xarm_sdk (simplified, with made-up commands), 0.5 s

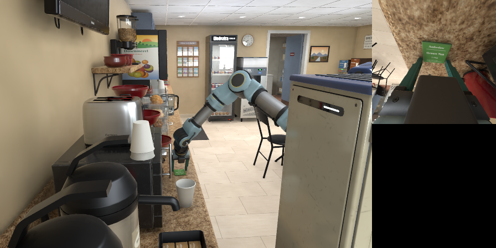R 606 -634 929, 4 -50 -87, 100 7 0, 60. Camera 681 650 1502, -8 -96 -25, -100 9 0
arm.set_servo_cartesian([606.1, -633.7, 928.8, 179.8, 30.1, 93.9])
arm.set_gripper_position(640)

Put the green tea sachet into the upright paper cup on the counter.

arm.set_servo_cartesian([606.9, -634.1, 927.9, 179.4, 30.1, 93.7])
arm.set_gripper_position(608)
